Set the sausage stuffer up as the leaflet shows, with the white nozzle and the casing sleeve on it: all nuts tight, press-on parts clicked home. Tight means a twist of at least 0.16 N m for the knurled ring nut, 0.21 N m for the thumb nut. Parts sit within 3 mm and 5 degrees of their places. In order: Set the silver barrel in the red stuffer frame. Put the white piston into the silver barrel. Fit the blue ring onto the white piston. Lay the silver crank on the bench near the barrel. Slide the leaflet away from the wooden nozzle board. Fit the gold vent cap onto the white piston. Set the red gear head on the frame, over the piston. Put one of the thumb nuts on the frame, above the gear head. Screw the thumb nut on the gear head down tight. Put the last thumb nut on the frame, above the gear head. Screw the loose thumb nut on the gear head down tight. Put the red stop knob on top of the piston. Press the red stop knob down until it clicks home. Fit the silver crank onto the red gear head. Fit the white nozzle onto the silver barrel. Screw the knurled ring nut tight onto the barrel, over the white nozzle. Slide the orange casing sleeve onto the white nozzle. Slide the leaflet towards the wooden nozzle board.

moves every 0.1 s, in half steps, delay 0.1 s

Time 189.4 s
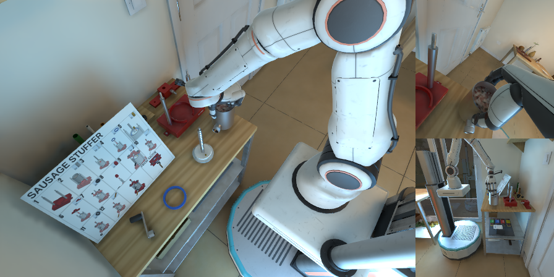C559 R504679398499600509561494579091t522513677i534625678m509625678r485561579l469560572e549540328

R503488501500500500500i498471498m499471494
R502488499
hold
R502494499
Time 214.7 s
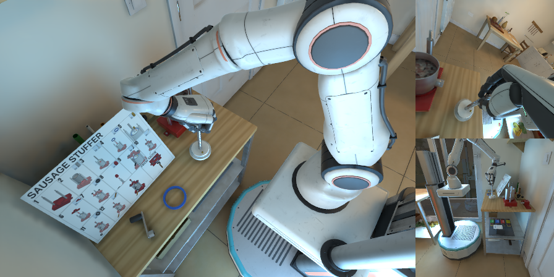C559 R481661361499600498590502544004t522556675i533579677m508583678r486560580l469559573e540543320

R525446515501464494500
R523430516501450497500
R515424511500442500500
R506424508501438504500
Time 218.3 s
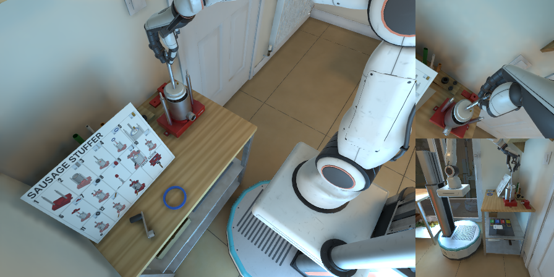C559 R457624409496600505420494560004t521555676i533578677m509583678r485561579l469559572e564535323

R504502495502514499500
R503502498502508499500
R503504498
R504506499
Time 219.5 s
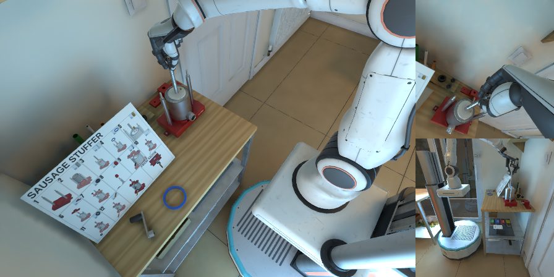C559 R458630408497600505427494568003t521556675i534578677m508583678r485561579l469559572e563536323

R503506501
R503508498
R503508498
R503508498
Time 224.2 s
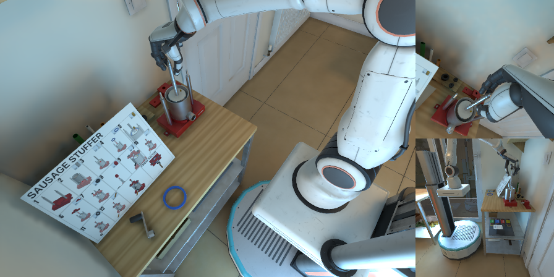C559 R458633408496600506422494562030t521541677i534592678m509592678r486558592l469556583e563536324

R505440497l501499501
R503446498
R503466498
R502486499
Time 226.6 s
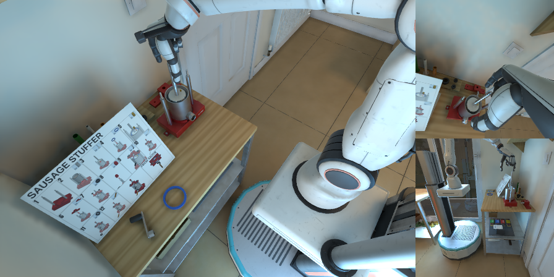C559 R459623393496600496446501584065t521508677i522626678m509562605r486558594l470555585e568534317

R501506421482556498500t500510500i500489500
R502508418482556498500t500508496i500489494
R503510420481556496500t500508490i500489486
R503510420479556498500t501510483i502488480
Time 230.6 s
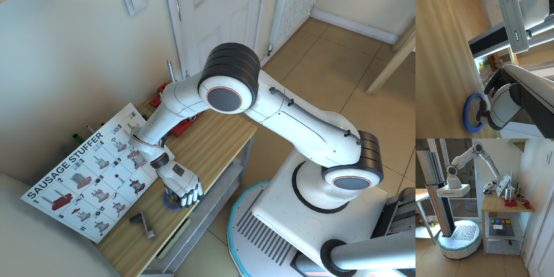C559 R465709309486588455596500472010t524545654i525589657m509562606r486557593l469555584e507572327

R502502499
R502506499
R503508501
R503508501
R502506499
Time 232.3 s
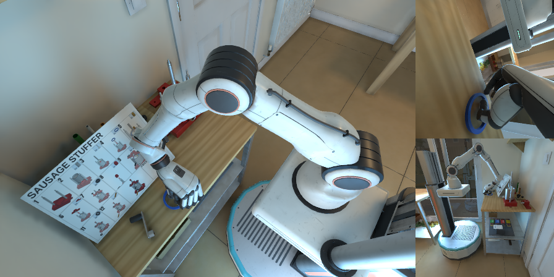C559 R465711309486588455596501472005t524549654i525587656m509562606r486557593l469555584e506574328

Ri500495500
Rt500502500i500495500
Rt500503500i500495500
Rt500503500i501495500
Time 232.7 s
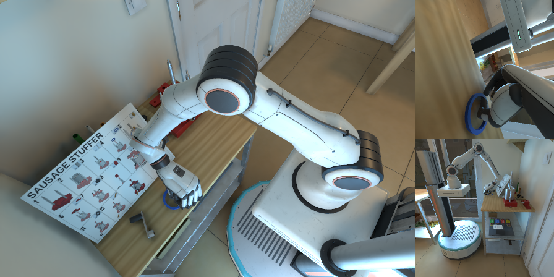C559 R465711309486588455596501472000t524552654i526582656m509562606r486557593l469555584e506574328

Rt500504500i501495500
Rt500499500i500500501
Rt500501499i500499499m500500499
Rt501504497i501496497m500500496r500500496l501501497
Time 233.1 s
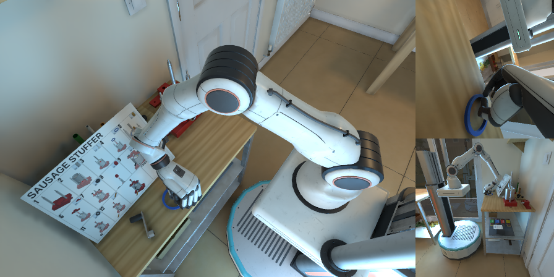C559 R465711309486588455596501472000t524554655i526578657m509562606r486557593l469555584e506573328

Rt501507496i501494496m500499495l502501496
Rt501506497m500500495r500500496
Rt501504499i500497499m500500495r500500496l501501496
Rt501502499i500498500m500500496r500500496
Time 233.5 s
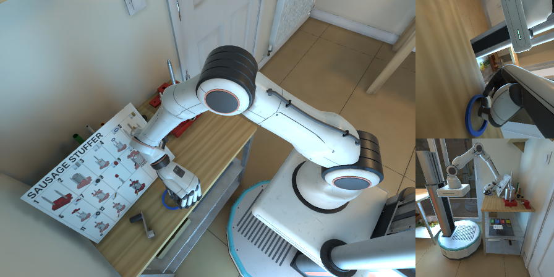C559 R465711309486588455596501472000t524554654i527578655m509562601r486557589l471556581e506574328

Rm500500496r500501496l500500497
Rm500500496r500501496l500501497
Rt500503499m500501496
Rr499502498l500501498
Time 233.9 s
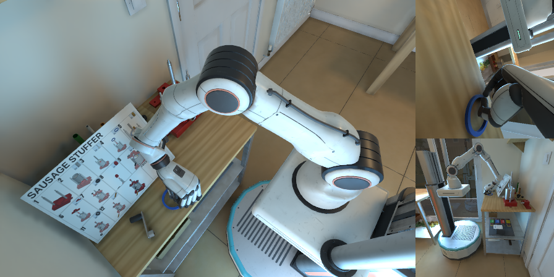C559 R465711309486588455596501472000t525554654i526577656m509562595r486558584l470557577e506574328

hold
R503496501
R503488501
R502476499
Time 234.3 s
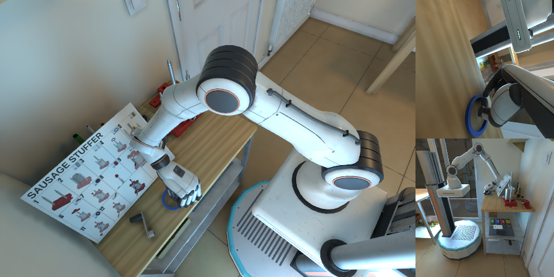C559 R465711309486588455596501472000t524554654i526578656m509563592r486559582l469558575e506573328

R500464500
R503462501i500498499
R503476501t500502499i500497499
R503492501t501503499m500501499r500501498l500501499
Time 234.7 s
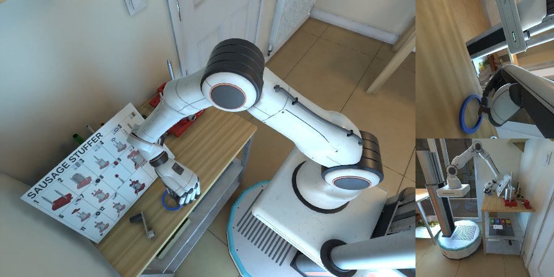C559 R465705309486588455596501472000t524556653i526576656m509563592r486559582l469558575e509569327

Rt501504499i501496499m500501498l500501498
Rt501504499i501496498m500501498r500501498
Rt501505498i501495497m500500498r500501498
R501498502504496502500t500504498i500496498m500499500r500501500
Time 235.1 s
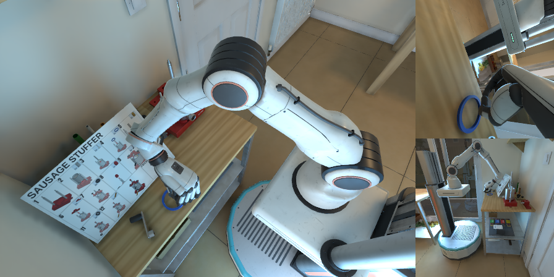C559 R465704309486588455596501472000t525558653i527575656m509564590r486560581l469559573e509569327

R501498504512484504500t500497500i500503500m500500503r500498503l501499502
R499496506522472504500t500489501i499511501m500498511r500497509l501497508
R500496507533462506500t499486502i498514501m500499513r500497511l501497510
R498496508540456509500t499490501
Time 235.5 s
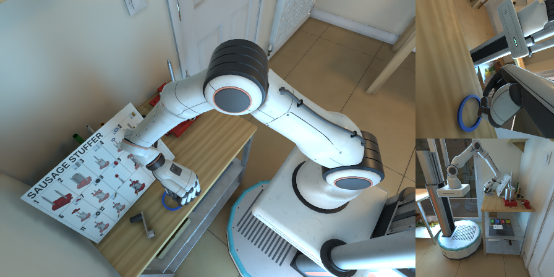C559 R465704310489591461598505483000t525554653i526579656m509563594r486558584l469557576e509568323

R498496508540454509500t500496500m500499504r500499504l501500504
R500496510540452509500m500500503r500500503
R501498509542452508500
R501498509543452509500
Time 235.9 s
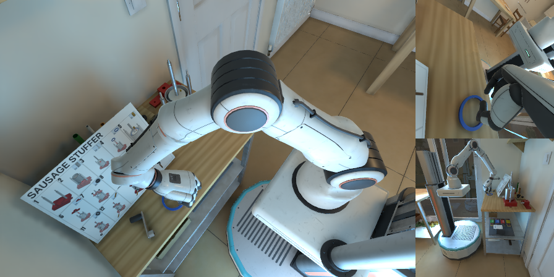C559 R464704314491599489596511524010t524544654i525589657m509561605r486557593l470556584e511564311

R503500508543452509500
R503500508539458507500
R505500507531466506500
R503500505521476505500
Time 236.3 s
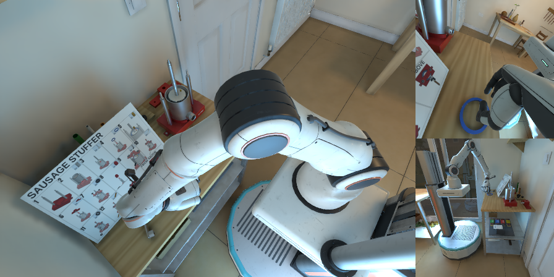C559 R464704317485598513582505557010t524544654i525590657m509562606r486557594l470556584e514562299

R502498503511490502500
hold
hold
hold
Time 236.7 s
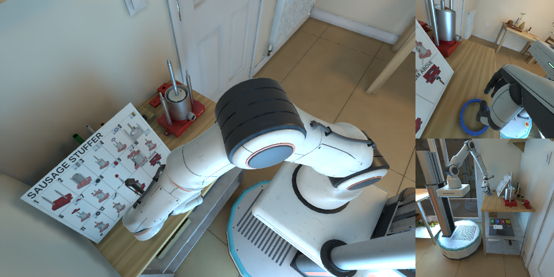C559 R464704317483597519578502563010t524544654i525590657m509562606r486557594l470556584e515562295

R499522503
R496542505499500498500
R496534505
hold
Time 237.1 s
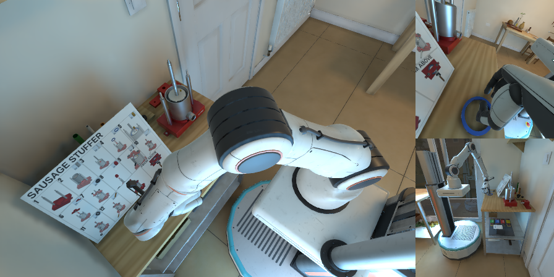C559 R463710318484597519578501563010t524544654i525590657m509562606r486557594l470556584e512565295

R503498501500500500500
hold
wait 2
R501502502
R501506502
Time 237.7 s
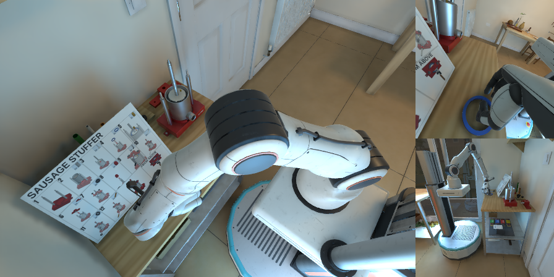C559 R463711318484597519578501563010t524544654i525590657m509562606r486557594l470556584e511567295

R503510501
R502510499
R500508500
R501508502
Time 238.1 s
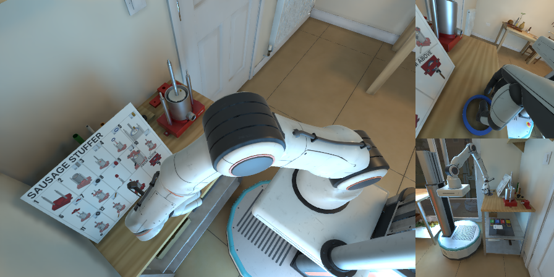C559 R463713318484597519578501563010t524544654i525590657m509562606r486557594l470556584e509568295

R503498501t500500501
hold
hold
hold
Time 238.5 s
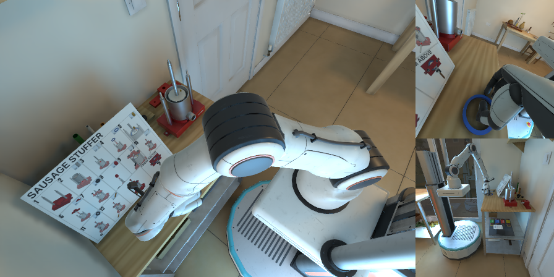C559 R463713318484597519578501563010t525544655i525590657m509562606r486557594l470556584e510568295

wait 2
R501500502t500505500i501496500
Ri501495500
R501500502499500498500i501495500
Rt500502500i500495500
Ri500495500
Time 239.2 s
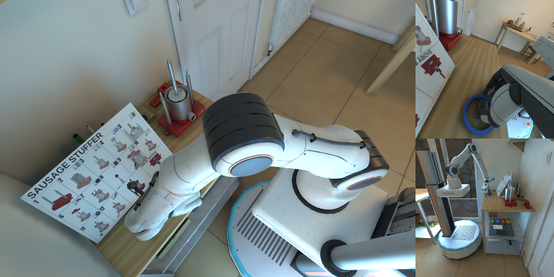C559 R463713318485597518578501563003t525549654i526584657m509562606r486557594l470556584e509568295

R503502501t499502500i500495500
Rt500503500i501495500
Ri501495500m499500500
R500500500t500503500i501495500
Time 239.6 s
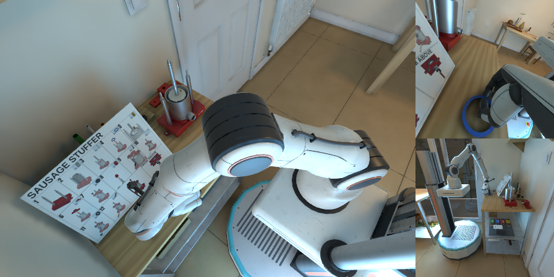C559 R463713318485597518578501563000t525552654i526578657m509562606r486557594l470556584e509568295

Rt499500500i500499500r500500499
Rt500502499i500498498m500500497r500500497l500500498
Rt501505497i501495496m500499495r500500496l500500496
R503500501t501506497r500500496l501500496
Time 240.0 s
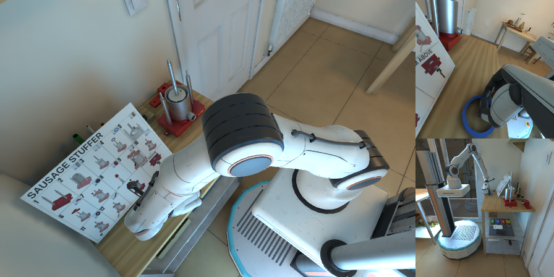C559 R463713318485597518578501563000t525553654i527577656m509562604r486557592l470556583e509568295

R503500501t501507498i501494497m500500495r500500496l501501496
Rt500504499i500496499m500500495r500500496l501501496
R501500502t500502500i500498500m500500496r500501496
Ri500497499m500500496r500501496l500501497
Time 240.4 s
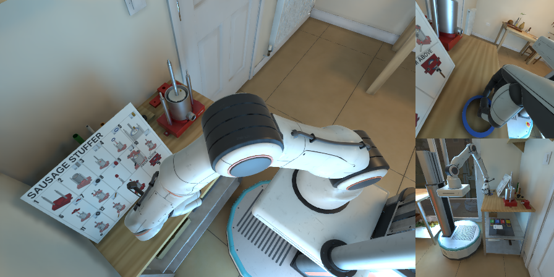C559 R463713318485597518578501563000t525553654i527577656m509561598r486557587l470557578e509568295

Rt500503499i500496498m500500496r499501496l500501497
Rt501504499i501495498m500500496r499501496l500501497
Rt501505498i501495497m500501496l500501498
Rt501506498i501494497r500502498l500501498
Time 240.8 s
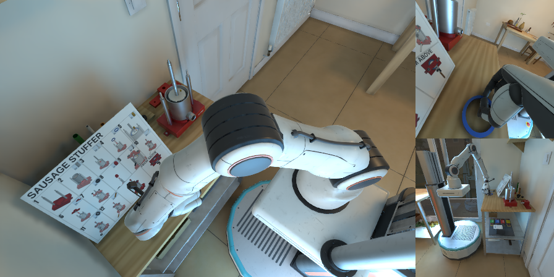C559 R463713318485597518578500563000t525553654i526577656m509561593r486558582l470558574e509568295

R501496502m500502498
R503492501r500502498
R503488501m500501499r499502498
R503482501t500503499i501496498
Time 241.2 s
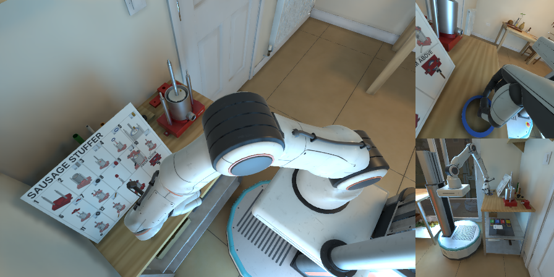C559 R463712318485597518578501563000t525553654i526577656m509564590r486560580l469559572e510568295

R501476502t500502499i500497499m500500501r500501500l500500501
R500470500m500500502r500500502
R502472499l501499502
R503484501m500500502r500499502
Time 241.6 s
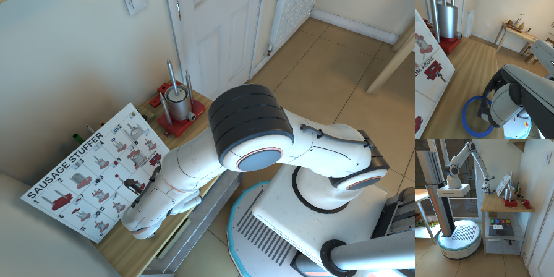C559 R463707318484597518578501563000t525553654i526577657m509564591r486561581l469559573e512565296

hold
hold
hold
R513480501498500504500
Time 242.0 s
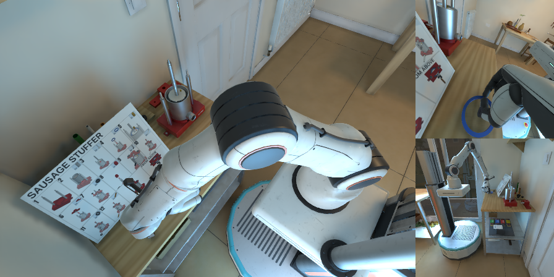C559 R463706318485597518578501563000t525553654i526577657m509563592r486560582l469558574e513564296

R524460503494500509500
R533438509492500513500t500504499i501496498
R536426517492500513500i501495498r500501499
R529418528491500511500t500505498i501494497m500500499r499501498l500501499
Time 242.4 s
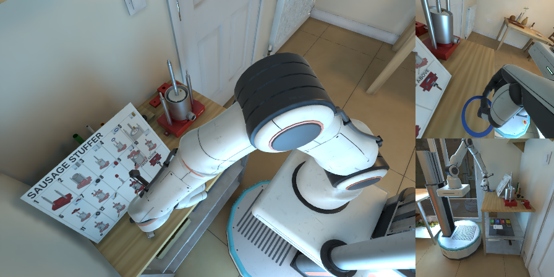C559 R467698319479597515577507563000t525553654i526577657m509563592r486560582l469558574e521555298

R520418540491498511500t501505498m500500498
R510422549493498507500t501506497i501493496r500501498l500501499
R501424555496498505500t501507497m500500498l500500499
R496426561499498503500
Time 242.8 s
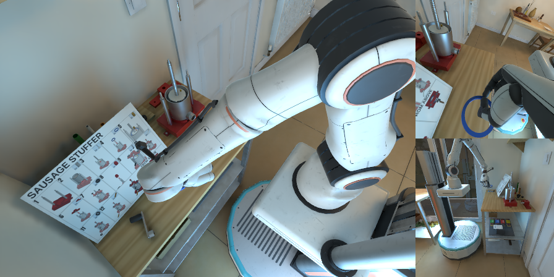C559 R471679328470595507575519563000t525554654i526576657m509564590r486561580l469559573e540542306

R494430562501496502500i502492496
R494432565t501507497
R492434566503498501500
R493434568503498498500
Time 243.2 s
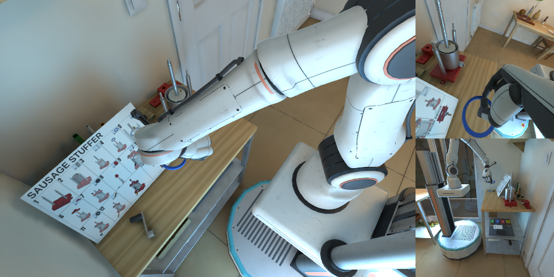C559 R469664341468595505573521565000t525554654i527576657m509563589r486561580l468559572e551537310

R496434568505498497500
R499436569505498497500
R502436569
R504438570505500497500
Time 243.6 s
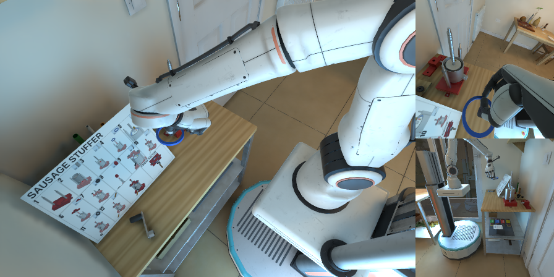C559 R469650356470595506572518567000t525554654i527576657m509563589r486561580l468559572e557536313

R507438570505500497500
R510438571505500497500
R513440571505500497500
R513442571505498497500
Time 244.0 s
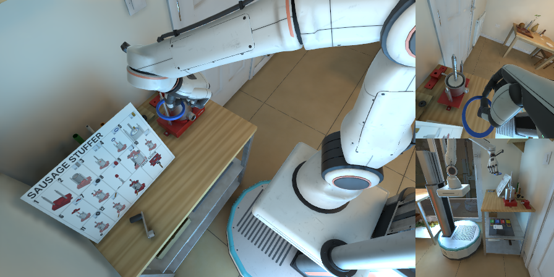C559 R470636371472596508572515568000t525554654i527576657m509563589r486561580l468559572e561535315

R514446573504500495500
R516448576504500495500
R515454577505498497500
R512460581506498498500
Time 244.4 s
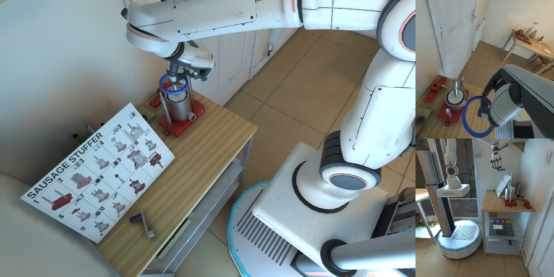C559 R474625388475596509572512569000t525554654i527576657m509563589r486561580l468559572e562535317

R508472585506498498500
R494490587506496498500
R482508583506494498500
R477520562506494498500
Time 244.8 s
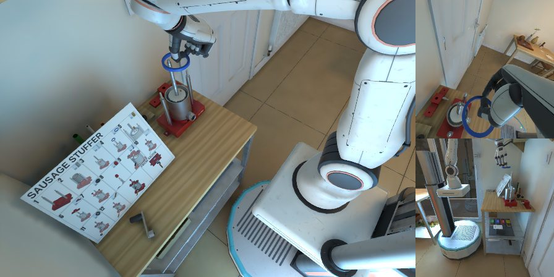C559 R474620404476597511570509571000t525554654i527576657m509563589r486561580l468559572e558536321

R478524542506496501500
R486516519504498502500
hold
hold
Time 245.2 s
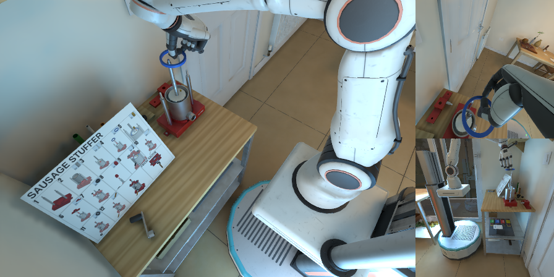C559 R469624414477597512568507573000t525554654i527576657m509563589r486561580l468559572e552539326

Rt501505498i500494496m500501500
Rt501503499i500496497l501500500
Rm500500502r500499501l501500501
R502504499m500499503
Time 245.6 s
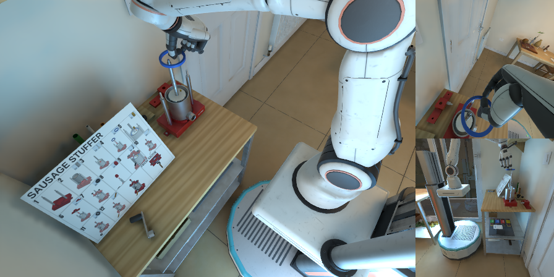C559 R469624414477596513568507573000t525553654i526576657m509564589r486561580l469559572e552539326

R500514500r500499502l501499502
R500530500
R500546500
R500560500
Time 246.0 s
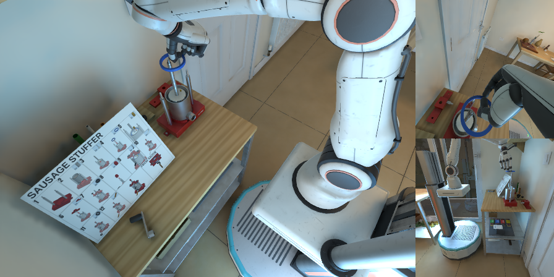C559 R469629414477596513568507573000t525553654i526577657m509563591r486560582l469558574e551539327

R502570499m500500501
R503572498
R503574498t500504498i501495497m500500499r499500499l500501499
R502568499t500505498i501494497m500501498r499501498
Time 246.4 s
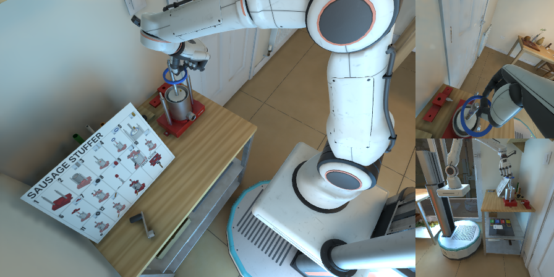C559 R469643414477596513568507573000t525553654i526576657m509563592r486560582l469558574e547541329

R502552499t500506498i501493497l500501498
R503532498i502493496
Rt501507497i502492495m500500499r500501499
Ri501493496
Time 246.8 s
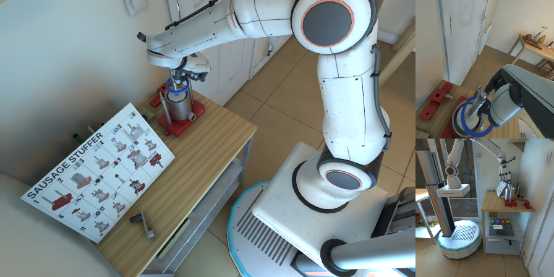C559 R469655414477596513568507573000t525553655i527576657m509564590r485561580l468559573e543543332

Rt501504498i500496498m500500499
Ri500498499m500500501
R502504499r500499501l501499501
R502514499m500499502r500499502l501499502
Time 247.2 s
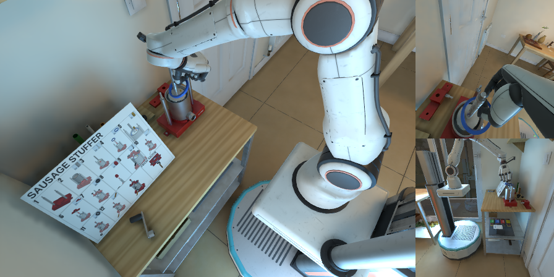C559 R469655414477596513568507573000t525553656i527575656m509564590r486561580l469559572e543543331

R503524498m500499502
R503534498
R503534498
R503528498
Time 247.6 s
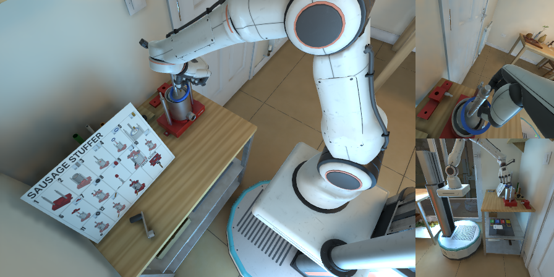C559 R469661414477596513568507573000t525553655i527575656m509563592r486560582l469558574e541545333

R502514499
R503506498
hold
Ri500497499m500500501
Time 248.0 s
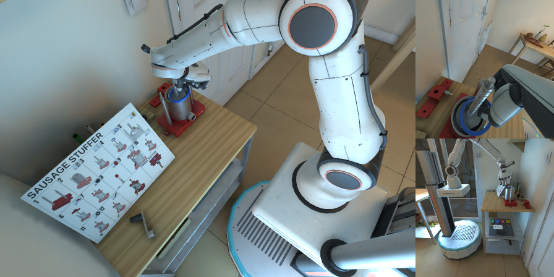C559 R469664414477596513568507573000t525553655i526576656m509563592r486560582l469558574e539546333

hold
R502500499
R502504499
R503508501
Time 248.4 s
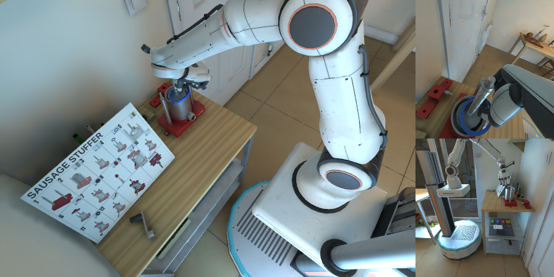C559 R469665414477596513568507573000t525553655i526576656m509563592r486560582l469558574e539546333

R503508501
R503506501
R502506499
R502504499
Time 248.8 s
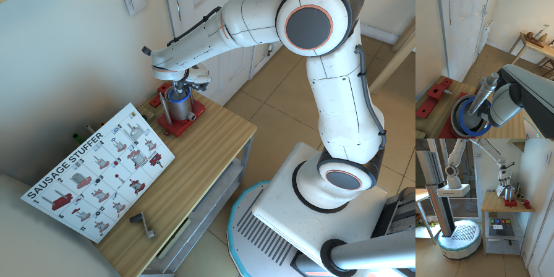C559 R469667414477596513568507573000t525553655i526576657m509563592r486560582l469558574e538546334

hold
hold
Rt500503498i500498499
Rt500501500i500499500
Rt500499500i500501500
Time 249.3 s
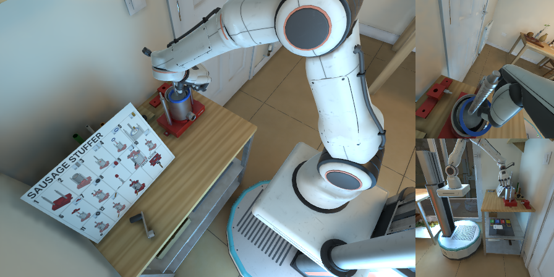C559 R469667414477596513568507573000t525553655i526576657m509563592r486560582l469558574e538547334

Rt500498500
Rt500497500i500502500
Rt500493500i499508500m500498504r500499503l500499502
Rt500493500i499510500m500497506l500500505
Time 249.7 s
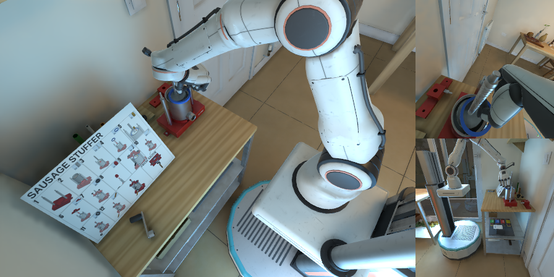C559 R469667414477596513568507573000t525552655i526577657m509563593r486560582l469558574e538547334

Rt499496500m500497506r500496506l500499505
Rm500500503r500497506l501500504
Rm500502506r500498505
Rm500502506r500500503l501500502
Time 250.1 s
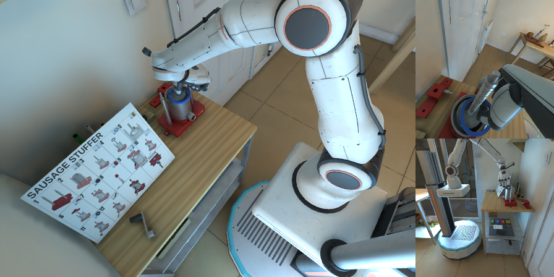C559 R469667414477596513568507573007t524545655i525587657m509560600r486556589l469557580e538547334

Rr500500503l500500502
hold
Rr500501502l500499502
hold
Rl501499501
Rl501499501
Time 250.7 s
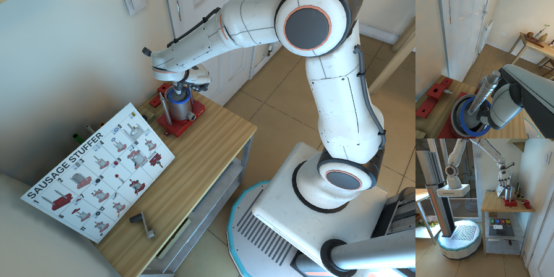C559 R469667414477596513568507573008t524546655i525587657m509561605r486557594l470556584e538547334

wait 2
R503488501
R503478501
R502472499
R502476499
R502486499
